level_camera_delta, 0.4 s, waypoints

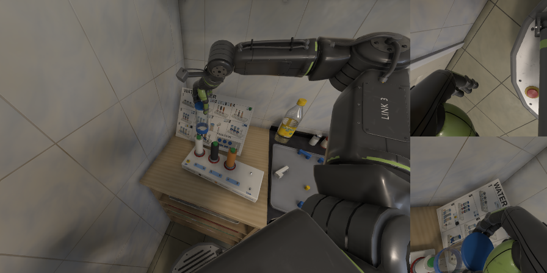R -14 303 469, 1 100 0, -43 0 90, 49, tips 15 14 124, 24 78 125, 7 78 126, -10 43 56, -22 42 51. L -235 959 -185, 54 61 -59, 69 -71 -10, 96, tips 15 12 123, 21 -106 124, 4 -106 125, -13 -107 122, -28 -104 102. Base. Head -25 45. Camera 1446, 0 71 71, 100 0 0

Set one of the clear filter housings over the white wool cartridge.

R490515493500502500485t501521496i499490498m500488497r500499500l500500500 L500500500 B500500500 E501500
